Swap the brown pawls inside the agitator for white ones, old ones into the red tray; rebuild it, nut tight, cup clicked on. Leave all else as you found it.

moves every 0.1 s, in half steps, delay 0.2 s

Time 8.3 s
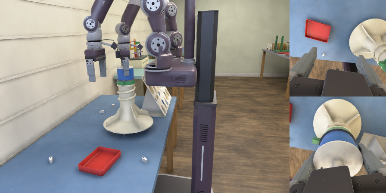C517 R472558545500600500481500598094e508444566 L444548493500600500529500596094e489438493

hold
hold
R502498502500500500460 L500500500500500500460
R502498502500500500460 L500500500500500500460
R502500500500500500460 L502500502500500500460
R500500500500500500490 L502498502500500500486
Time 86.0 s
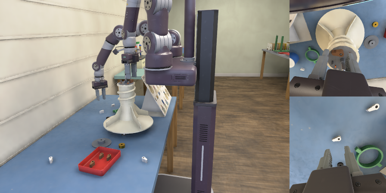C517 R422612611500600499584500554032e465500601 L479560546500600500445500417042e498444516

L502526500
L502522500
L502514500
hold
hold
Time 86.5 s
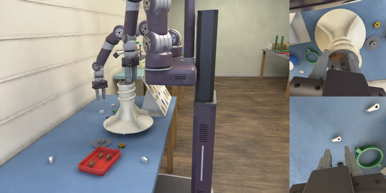C517 R422612611500600499584500554032e465500601 L479565546501600500444500417042e496446519

hold
R502500500500500500514 L502498500500500502460
L502498500500500500460
L502500500500500500467
L500500500
L500488498
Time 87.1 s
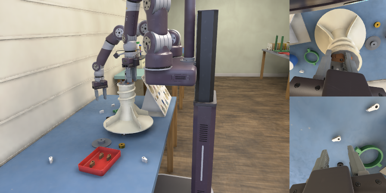C517 R422612611500600499584500554046e465500601 L479565546500600500444500417031e496446519

L500468498
L501458485500488500500
L499464464500472500500
L494480438500452500500
L490498416498432500500
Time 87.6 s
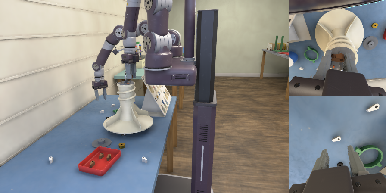C517 R422612611500600499584500554046e465501601 L479558543500600501452501412031e500442512

L486516397498414500500
L480530384496400501500
R500502500 L475542379496392501500
R500506500 L471552379496390501500
R500512500 L467562384494390501500
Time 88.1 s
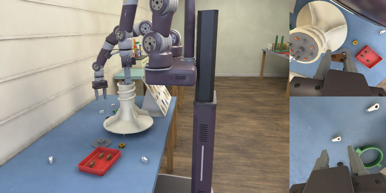C517 R422612611500600499584500554046e465501601 L474563516501600502528501404031e497442502

R500516498502502502500 L465570391494392501500e396548459
R500522498 L462578395494392501500
R500524498500502500500 L460580398496396501500
R502524500 L462582399496396501500
R502526500500502500500 L461582402496396503500
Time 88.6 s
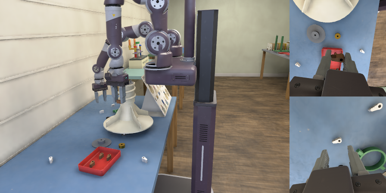C517 R421617611500600500585500553046e464505601 L463582488502600501596499471031e474456489

R502528500 L461586406496396503500
R500528498500502500500 L461586406498394502500
R500526498 L463584403498396500500
R500522500500502502500 L465582405496398501500
R498520500500502502500 L468586417496410501500
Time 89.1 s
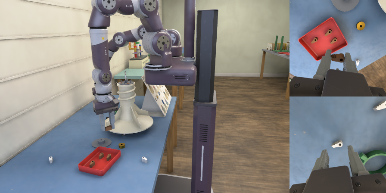C517 R421624610501600500586499551046e463512601 L452603462501600501580499560031e461477466

R500518500 L476586437496434501500
R502514500 L484574460496458501500
R502510502 L494560481498478500500
R502506502 L498538492
L500516498e523522512
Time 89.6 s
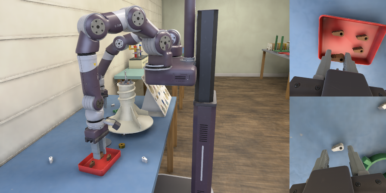C517 R421629610500600500586500551046e464517601 L447623448501600500539499592031e453497452

R502500500 L500502500e521506512
Le521504512
Le521506512
hold
hold
R500510500500502500500 L500516500
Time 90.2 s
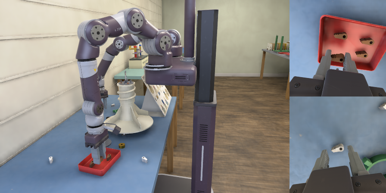C517 R421629610500600500586500551046e464517601 L447625447501600500538500592031e453499452

R500522500 L500528500500498502500
R500526500 L500534500
R502524502 L500530498
R502514502 L502520500
hold
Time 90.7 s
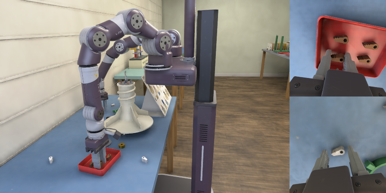C517 R421634610500600500587500550046e464523601 L446632447500600501538499593031e454506452

hold
hold
R502500500500500500460 L502502500500500500514
R502500500500500500460 L502502500500500500511
R500500500500500500460
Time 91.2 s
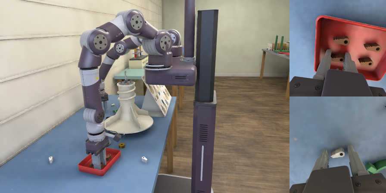C517 R421635610500600500587500550044e464523601 L446633447500600500537500593033e455507452

R500498500500500500490
R502486500500500500490 L502490502
R502468500500500500490 L500478502
R505444495500502500500 L502466502
R512424488500506500500 L502454500
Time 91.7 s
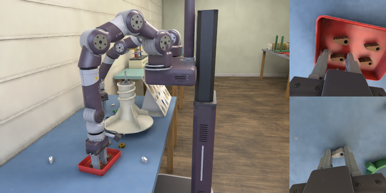C517 R421632610500600500587500550031e464520601 L446631447500600500537500593042e455505452

R522410475498514500500 L511446502500496500500
R535402459498524498500 L523442506500488500500
R544400445500530498500 L543452512500476500500
R551400437500532498500 L564470516500464498500
R553402435497534496500 L581488521500456498500
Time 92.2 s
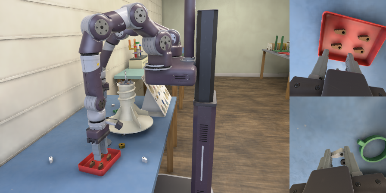C517 R427609602499600501594501535031e466493596 L451618448499600500529500596042e459492454

R553402435497534496500 L586498524500452500500
R553402435498536498500 L588502526500452500500
R553402435498536498500 L590504525502450498500
R546418442498530498500 L579504521502456498500
R535444459499522496500 L556504516500470498500
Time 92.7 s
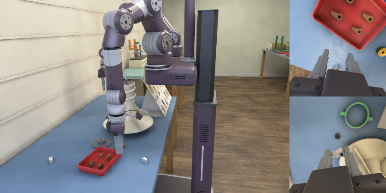C517 R440583585499600500600501505031e479467585 L472617454500600500486500599042e479491460

R525462471499516496500 L537504513500480498500
R520468476500512498500 L531502510500484498500
R521468473500512500500 L533502512500484500500e502500479
R525466473498514500500 L532502510498482502500e508500478
R542454455498522498500 L540512515501476504500
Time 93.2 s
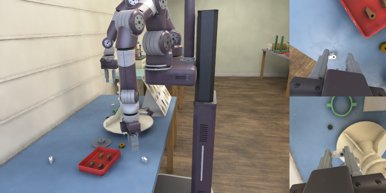C517 R447572577500600501599500489031e487457580 L483618456501600500466501594042e486491460

R561442435498532498500 L548524517500472500500
R575446424500536498500 L541534512500476500500
R577458426500534498500 L528536507500484500500
R569474436498528498500 L513532504
R557490448498524498500e526490489 L505526503500498498500e481532463
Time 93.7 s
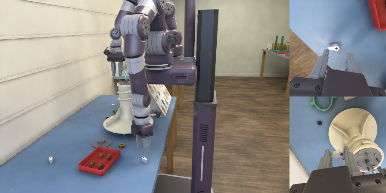C517 R463559561499600501593501464031e503446573 L493625459499600500448499585042e491498454

R542508465498516498500e517502484 L502514502e479522465
R524522477498508498500e501510485 L500506500
R513520491498504498500e494512491
R504508499e495504495 L500498502
Re500500500
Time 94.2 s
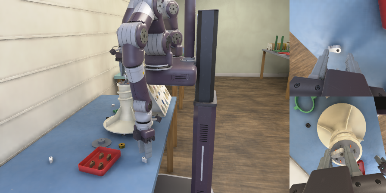C517 R472561553500600500588500452031e507445569 L494629459500600500447500585042e488503449

hold
hold
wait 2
R500500502 L498500500
hold
hold
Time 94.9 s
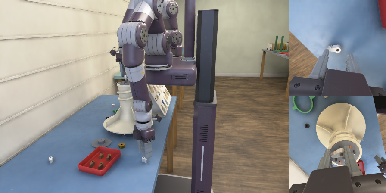C517 R472561553500600500588500452031e507445569 L494629459500600500447500585042e488503449

hold
L500498488500498500504e502500487
L497498476e502498479
R500500500 L499500482500498500500e501500484
Le499500494
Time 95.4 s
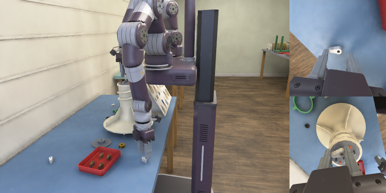C517 R472561553500600500588500452031e507445569 L493628457500600500446500584046e489502447

hold
hold
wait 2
R498502500
R498504500 L500504502
R498506500 L500508502
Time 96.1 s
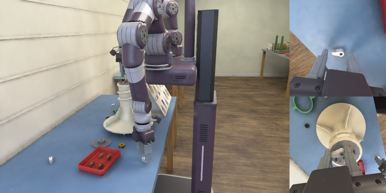C517 R472561553500600500588500452031e507445569 L493628456500600500446500584046e488502446

R500506502 L500510500
R500508502 L500508500
R500508502500502500500 L500508502
R500506500 L500508502
R500508500 L500508500
